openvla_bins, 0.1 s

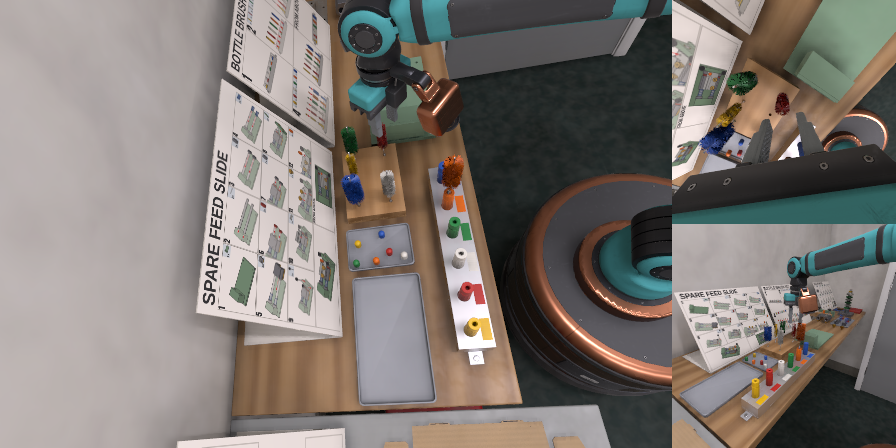R 93 -194 741, 19 43 88, 67 -72 21, 35. Camera 731, -18 -43 -89

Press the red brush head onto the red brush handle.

128 131 138 128 128 128 80
